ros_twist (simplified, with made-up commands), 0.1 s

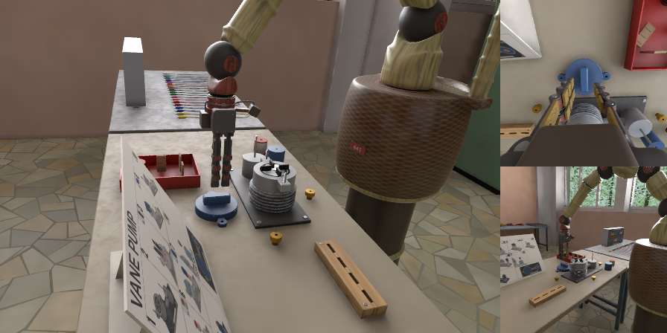R 678 -41 106, 1 0 -100, -29 -96 0, 42. Base. Camera 1084 655 515, -53 -73 -43, -83 56 7

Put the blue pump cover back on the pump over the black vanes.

twist: {linear: {x: -0.002, y: -0.001, z: -0.040}, angular: {x: 0.00, y: 0.00, z: 0.00}}
gripper: {position: 0.042}
cmd_vel: {linear: {x: 0.000, y: 0.000}, angular: {z: 0.00}}
